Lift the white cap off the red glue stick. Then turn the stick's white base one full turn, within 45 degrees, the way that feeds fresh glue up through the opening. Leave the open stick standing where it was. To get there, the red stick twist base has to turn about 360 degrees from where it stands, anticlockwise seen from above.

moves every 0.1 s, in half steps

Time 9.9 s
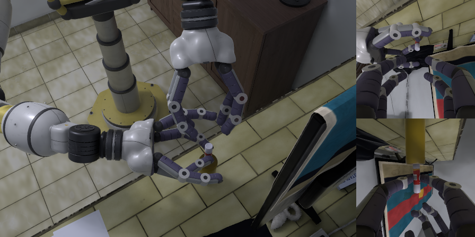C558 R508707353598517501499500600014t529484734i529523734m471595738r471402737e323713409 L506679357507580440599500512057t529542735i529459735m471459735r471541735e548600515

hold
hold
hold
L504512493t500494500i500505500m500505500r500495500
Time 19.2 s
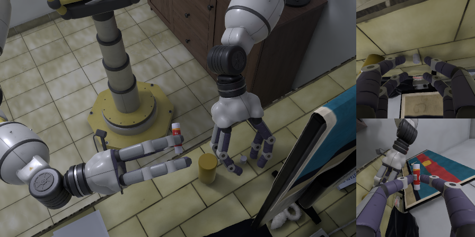C558 R487693345597492524503410456014t530484734i529523734m471602736r471396734e324709408 L540744362520581445596495528056t529538734i529456735m471463735r471538734e576644508

L501496501i500496503
L501478501i500497502
L499452504496500499500i500499501
L494426509494500500500i500506498e507468527
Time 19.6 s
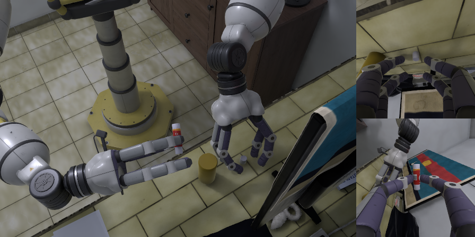C558 R487693344597492524503410456014t530484734i529523734m471602736r471396734e324709408 L540741362521581445596495528060t529538734i529453737m471463735r471538734e576642510

L492408514490500501500i500509498e513462538
L487400516486502503500i500508498e517462545
L482398518483502506500e521468549
L476398518482502507500e521472549
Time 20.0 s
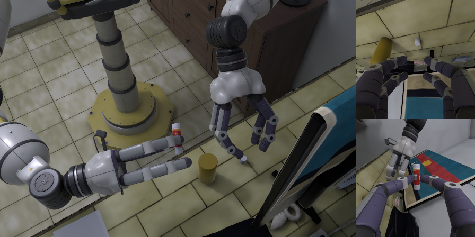C558 R487693345597492524503410456014t530484734i529523734m471602736r471396734e324709408 L537719365519575437596500528051t529538734i529461735m471463735r471538734e580635519

L468400519479502507500e519476547
L459406519479502507500e516480541
L449412520479502507500e513484535
L441418520477502509500e510486530
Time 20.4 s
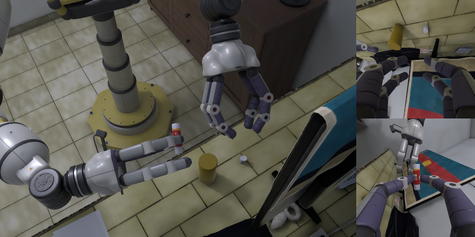C558 R487693345597492524503410456014t530484734i529523734m471602736r471396734e324709408 L529699369515565426596508526051t529538734i529462735m471463735r471538734e583630528

L432428517477504509500e511504517
L431442516480504506500e521542498
L434456513483504506500e527584479
L438466509486502506500e525606466
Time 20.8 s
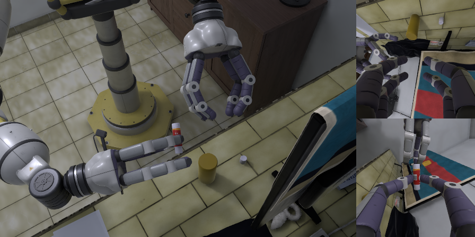C558 R487693345597492524503410456014t530484734i529523734m471602736r471396734e324709408 L514685372510555417596516523051t529538734i529462735m471463735r471538734e587637528

L443470506486502506500e517608460
L436468505486504506500e504604453
L425466502483504506500e490602442
L422468493484502504500e477596432
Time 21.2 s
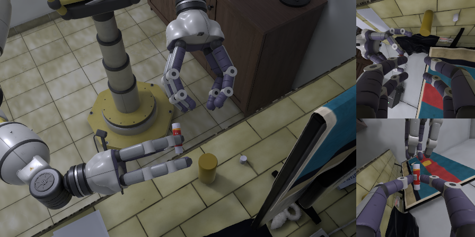C558 R488693345597492525503410456014t530484734i529523734m471602736r471396734e324709408 L501677374507548412596522519051t529538734i529462735m471463735r471538734e587657518

L428476479487502504500e463574429
L445488471492500503500e464550442
L469502469e473538459
L487508476e486530477
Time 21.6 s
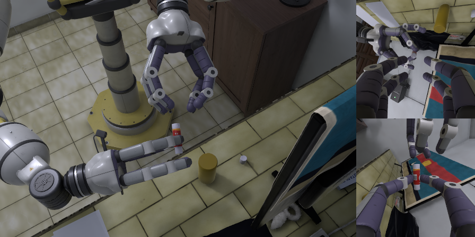C558 R487693345597492525503410456014t530484734i529523734m471602736r471396734e324709408 L489673369506543410595525518051t529538734i529462735m471463735r471538734e580668506

L499508487e494518492
hold
hold
hold
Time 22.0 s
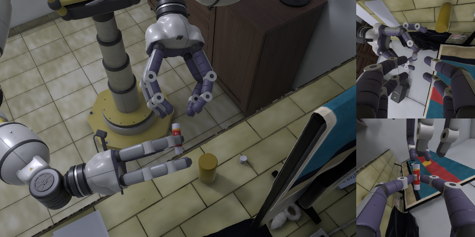C558 R487693345597492524503410456014t530484734i529523734m471602736r471396734e324709408 L489674367506542410595525518051t529538734i529462735m471463735r471538734e580670505

hold
L497506492499496504500t500496500i500506499m500505499r500496500e491530486
L497510483496492510500m500505499e483566472
L497516477494488514500t500496500i500506500m500505500r500496500e469604461
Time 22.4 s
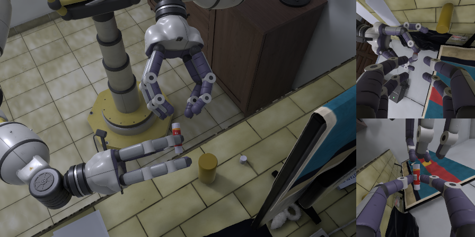C558 R487693345597492524503410456014t530484734i529523734m471602736r471396734e324709408 L489675366506542410594528520044t529535734i529466734m471466734r471535734e578676502

L501514476492486517500t500496500i500505500m500504500r500496500e456624456
R500508503501500501500 L501522479494486514500t500496500i500504500m500504500r500496500e457612463
R500496497 L506510475493490507500t500496500i500505500m500504500r500496500e474558480
L500508486t500496500i500505500m500504500r500496500e489522492
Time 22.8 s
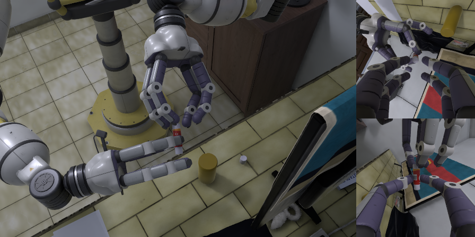C558 R487693344597491524503410456014t530484734i529523734m471602735r471396734e323709408 L489678361509540409589538526034t529530734i529471734m471471734r471531734e571695495

L499504493497498500500t500496500i500505500m500504500r500496500
Lt500496500i500505500m500504500r500496500
Lt500496500i500505500m500504500r500496500
Lt500496500i500505500m500504500r500496500
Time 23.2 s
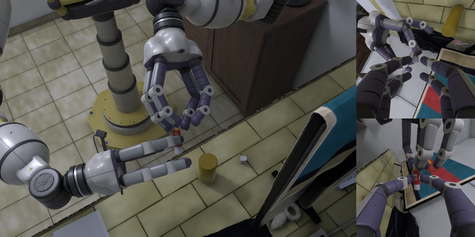C558 R487693345597491524503410456014t530484734i529523734m471602735r471396734e323709408 L489678360510539409589538526023t529525734i529477735m471475734r471526734e570696495

Lt500496500i500505500m500504500r500496500
Lt500496500i500499500m500504500r500496500
Lt500501500m500504500r500496500
Lm500504500r500496500
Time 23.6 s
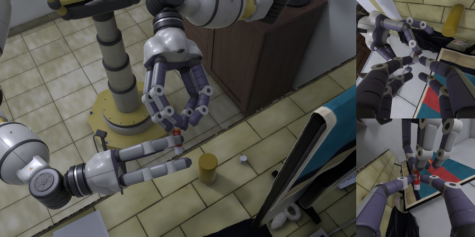C558 R487693345597492524503410456014t529484734i529523734m471602735r471396734e323709408 L489678360510539409589538526019t529522734i529477735m471480734r471522734e570696495

Lm500504500r500496500
Lm500504500r500496500
Li500501500m500504500r500496500
Lm500504500r500496500
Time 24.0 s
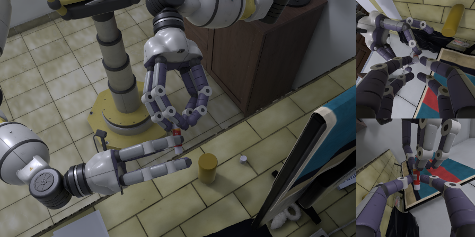C558 R487693345597492524503410456014t529484734i529523734m471602735r471396734e323709408 L489678360510539409589538526022t529524734i529477735m471484734r471517734e570696495

Lm500504500r500496500
Lm500504500r500496500
Lm500504500r500496500
Lm500504500r500496500
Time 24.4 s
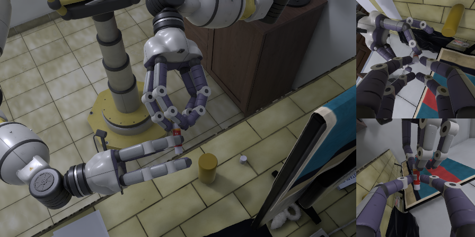C558 R487693345597492524503410456014t529484734i529523734m471602735r471396734e323709408 L489678360510539409589538526021t529524734i529477735m471488734r471513734e570696495

Lt500494498i500510496m500509496r500491496
Lt500481493i500528488m500526487r500474487
Lt500471487i500543478m500541476r500459476
Lt500470485i500545476m500543473r500457474
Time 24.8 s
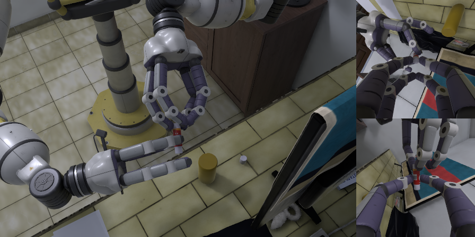C558 R487693345597492524503410456014t529484734i529523734m471602735r471396734e323709408 L489678360510539409589538526014t529520733i529481733m471491733r471510733e570696495

Lt500470485m500543473r500457474
hold
Lm500543474
hold
L499500501500502494500
L496498499501508482500
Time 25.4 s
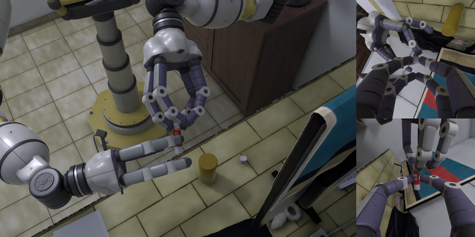C558 R487693345597492524503410456014t529484734i529523734m471602735r471396734e323709408 L489678360510539408590536525013t529520733i529481733m471492733r471510733e570696495

L492498497504516465500
L487496496507522450500
L483498497508528435500e510438504
L479500499510534419500e511424506
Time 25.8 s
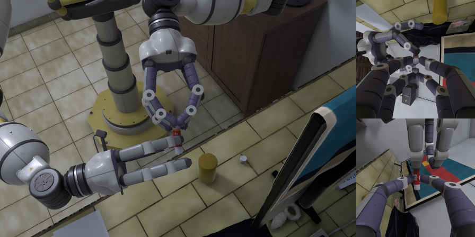C558 R487693345597492524503410456014t529484734i529523734m471602735r471396734e323710408 L486678359510539408599496509013t529520733i529481733m471492733r471510733e571687495

L477504500510538411500e510418510
L479504502511540409500e509418511
L480516506512540408500e501422510
L483516503512542408500e501424513
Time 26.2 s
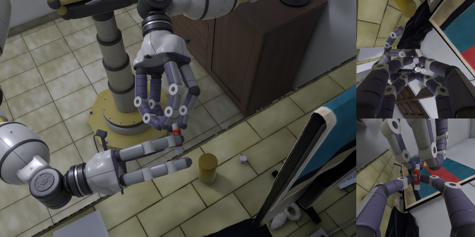C558 R488693344597491524503410456014t529484734i529523734m471602735r471396734e323709408 L481680359510538408573434481013t529520733i529481733m471492733r471510733e572670497

L484518507512542408500e500428514
L489518509512540411500e499428516
L493520510512540408500e496426516
L497522508512540408500e496428518
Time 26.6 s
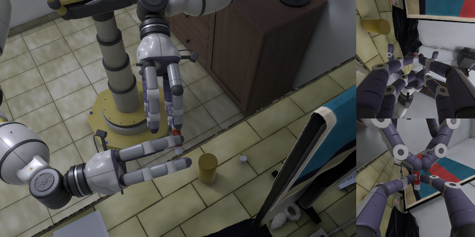C558 R487693345597491524503410456014t529484733i529523734m471602735r471396734e323709408 L479684361509539408509408462013t529520733i529481733m471492733r471510733e572656500

L501522510511540407500e496428521
L506522511511540409500e493428524
L510518510512540408500e492426525
L513516510514538409500e489426526
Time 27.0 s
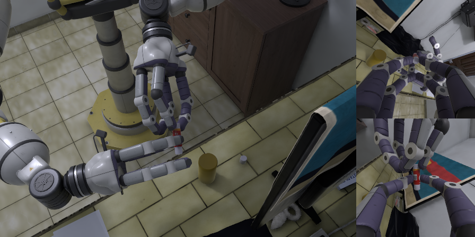C558 R487693344597491524503410456014t529484733i529523734m471602735r471396734e323709408 L481688363509539408439429464013t529520733i529481733m471492733r471510733e570641504

L516514510512538411500e485424527
L520512508512540408500e482420530
L523506506512540408500e476418530
L524502504512540408500e469416531
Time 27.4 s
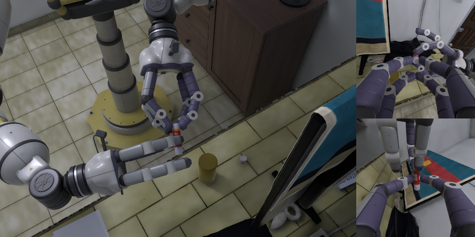C558 R487693344597491524503410456014t529484733i529523734m471602735r471396734e323709408 L484690364509539408404479482013t529520733i529481733m471492733r471510733e567625510

L524500504511538409500e461414531
L524496501511538409500e453412530
L523490500512536408500e444410529
L521486498514538407500e431406530
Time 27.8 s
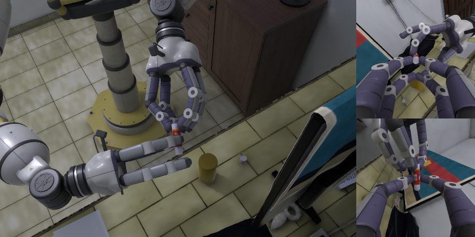C558 R487693345597491524503410456014t529484734i529523734m471602735r471396734e324709408 L490690364509539408416552514013t529520733i529481733m471492733r471510733e558607516

L517484497512536408500e418406529
L516480493511538407500e405404527
L510480493512538408500e391408525
L507478493511536409500e381414523
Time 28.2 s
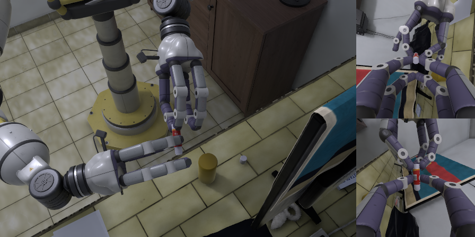C558 R487693345597491524503410456014t529484733i529523734m471602735r471396734e324709408 L493686363509539408474590536013t529520733i529481733m471492733r471510733e541589522

L503476492511536407500e402436516
L499476490511536409500e442466510
L496480490511534412500e467482504
L490482493510536414500e477490500
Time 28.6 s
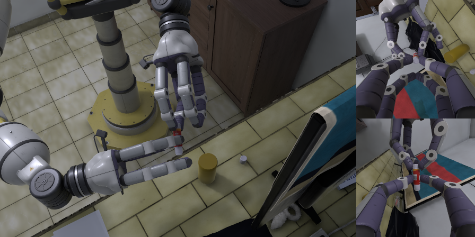C558 R488693345597492524503410456014t529484734i529523734m471602735r471396734e323709408 L493681361510540409544580540013t529520733i529481733m471492733r471510733e528581525

L486482492508534418500e482492499
L487488493507530428500e483494497
L489492494505526441500e486496497
L490494496504520456500e490498499
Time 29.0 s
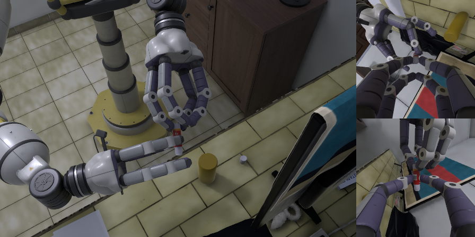C558 R487693345597492524503410456014t529484734i529523734m471602735r471396734e323709408 L490679360510539409584546528013t529520733i529481733m471492733r471510733e524579525

L493496499503512469500e493500499
hold
L497500500500502497500
L500500500
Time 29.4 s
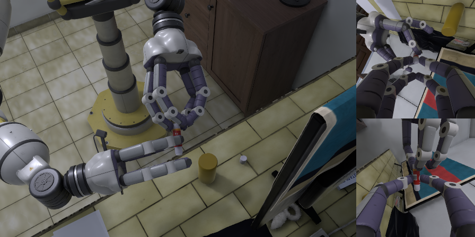C558 R487693345597492524503410456014t529484734i529523734m471602735r471396734e323709408 L489678359510539408589537525013t529520733i529481733m471492733r471510733e523579524

hold
Lt500482492i500528488m500527486r500473486
Lt500497499i500505498m500505498r500495498
Lt500502500i500499500m500499500r500501500
Lt500504500i500497500m500497500r500503500
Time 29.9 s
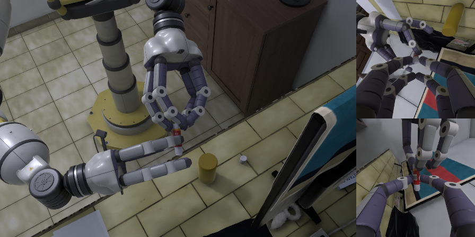C558 R487693345597492524503410456014t529484734i529523734m471602735r471396734e323709408 L489678360509539408589537525018t529522733i529479734m471490734r471512734e524579525

Lt500508500i500493500m500489500r500511500
Lt500523500i500478500m500472500r500526500
Lt500520501i500476500m500471501r500528501
Lt500511501i500485501m500478501
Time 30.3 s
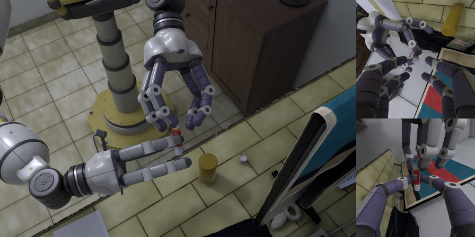C558 R487693345597492524503410456014t529484733i529523734m471602735r471396734e323709408 L489678360510539408589537525059t529543734i529458734m471464734r471537734e523579525

hold
Lm500496500
L499498504i500501500
L499494516r500501500e524504510
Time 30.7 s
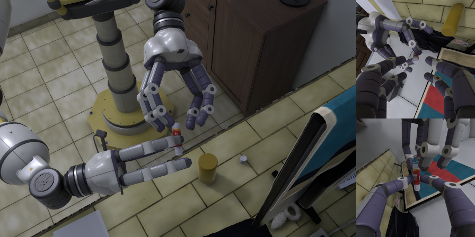C558 R487693345597492524503410456014t529484733i529523734m471602735r471396734e323709408 L489678360510539408589537525060t529542734i529457735m471458735r471542735e523579525

R503500500496500499500 L500488531500498503500e554510520
R510500499487502499500 L509482545501494513500e582520531
R517502500475504497500 L516478555503490525500e608532539
R521500498462508496500 L523478559503484537500e622546542
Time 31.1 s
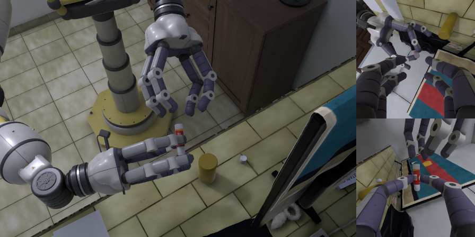C558 R490694344597493523501405468014t529484733i529523734m471602735r471396734e325709408 L491674370510541410583547531060t529542734i529457735m471457735r471543735e538582531

R524498498449510495500 L529482556503482542500e627560539
R525496500439510496500 L533486552503480545500e625574533
R524496501434512496500 L536488549504478547500e619582531
R523494506434510496500 L538490549504478544500e596570534
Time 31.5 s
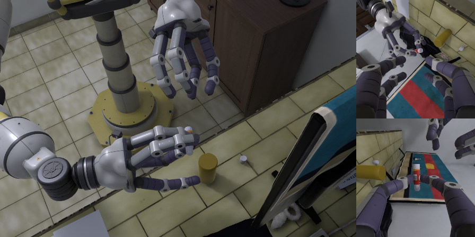C558 R495693344598499518497401514014t529484733i529523734m471602735r471396734e326709408 L497671382510547412558569544060t529542734i529457735m471457735r471543735e562596538

R520496506431510496500 L538490549503480542500e572548544
R520496508432508497500 L537490545502482535500
R518498513432506500500 L533492538502486527500
R518500513431506502500 L526494528501488518500
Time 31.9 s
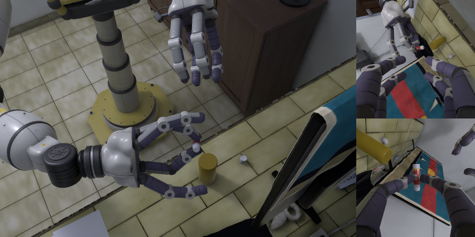C558 R499693346599505512497417555014t529484733i529523734m471602735r471396734e325709408 L504669390509550414536579550060t529542734i529457735m471457735r471543735e575603547

R520502514431504502500 L518498518503492511500
R521506515434502502500
R521510515432502503500
R521516518431500505500 L501500499
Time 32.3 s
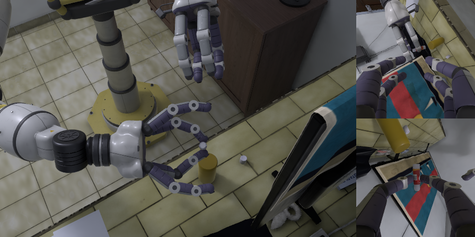C558 R504695349599512505500462592014t529484733i529523734m471602735r471396734e324708408 L506669392509552415531580552060t529542734i529457735m471457735r471543735e577604549

R521522518435500506500
R521534515449500506500
R520542511466500503500
R513544504484500501500
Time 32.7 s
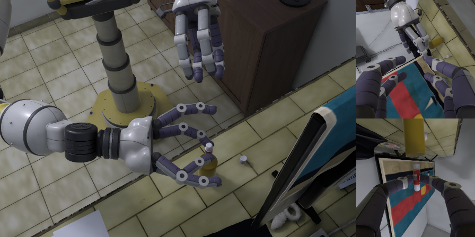C558 R508702351599516500500495600014t529484733i529523734m471602735r471396734e324709408 L506669392509552415531580552060t529542734i529457735m471457735r471543735e577604550

R504538501
R500526500
R500516500
hold
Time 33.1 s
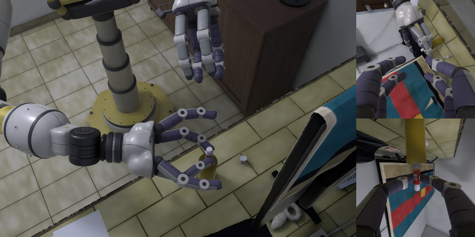C558 R508707351599516500500495600014t529484733i529523734m471602735r471396734e324713409 L506669392509552415531580552060t529542734i529457735m471457735r471543735e577604549

hold
hold
Rt500527486i500461481m500502499
Rt500511495i500483494m500501500
Rt500499500i500501500r500499500
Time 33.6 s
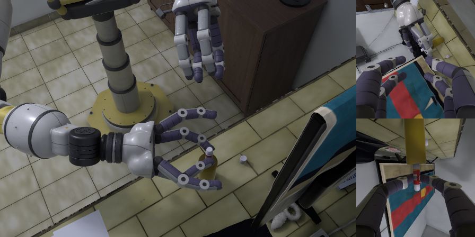C558 R508707351599516500500495600015t529483734i529524734m471603735r471396734e324713409 L506669392509552415531580552060t529542734i529457735m471457735r471543735e577604549

Rt500497500i500502500m500502500r500497500
Rt500496500i500504500m500504500r500495500
Rt500475500i500524500m500512500r500488500
Rt500449500i500553499m500511500
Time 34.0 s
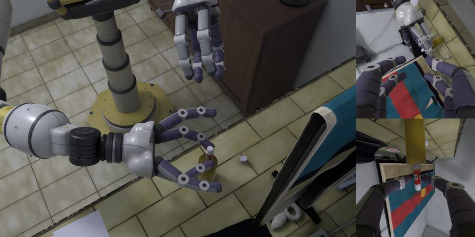C558 R508707351599516500500495600044t529468734i529537735m471612735r471386734e324713409 L506669392509552415531580552060t529542734i529457735m471457735r471543735e577604549

Rt500439500i500558499m500508499
Rt500445500i500552500
Rt500458500i500539500
Rt500468500i500532500m500501500
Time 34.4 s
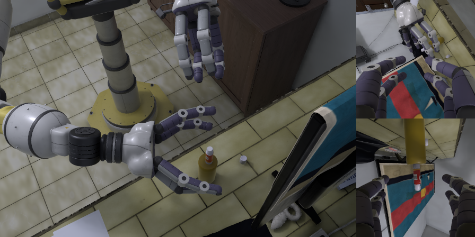C558 R508707351599516500500495600179t529398735i529602735m471616734r471383734e324713409 L506669392509552415531580552060t529542734i529457735m471457735r471543735e577604549

hold
hold
Rt500496499
Rt500498500
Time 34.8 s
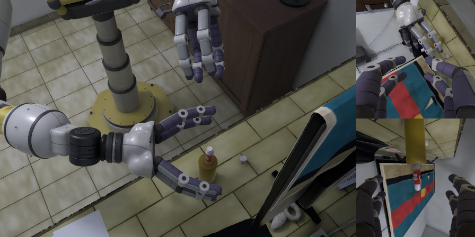C558 R508707351599516500500495600202t529383734i529617734m471617734r471383734e324713409 L506669392509552415531580552060t529542734i529457735m471457735r471543735e577604549

hold
R499500501
R489500500
R475500500
R453496499
